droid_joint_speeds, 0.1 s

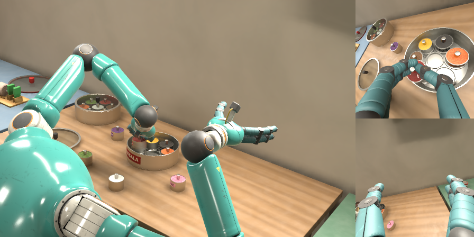R joints 71 67 23 133 65 -82 136, 495 -244 402, 92 40 -7, 37 -90 -22, 126, tips 0 -75 146, 12 74 147, -12 74 147. L joints 144 64 -113 123 -99 104 19, 489 286 115, 32 69 -66, 57 -69 -45, 0, tips 0 8 145, 12 -2 144, -12 -14 147. Torso joints 388. Base. Camera -294 -1115 935, 50 75 -42, 85 -53 6

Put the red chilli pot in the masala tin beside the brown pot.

[-0.01, 0.00, 0.01, 0.00, 0.00, 0.00, 0.00, 0.00, 0.000, 0.000, 0.000, 0.000, 0.000, 0.000, 0.000, 0.000, 0.000, -0.25, -0.12, -0.06, 0.00, -0.18, -0.10, 0.21, 1.00, 0.000, 0.000, 0.000, 0.000, 0.000, 0.000, 0.000, 0.000, 0.000, 0.000, 0.000, 0.000, 0.00]
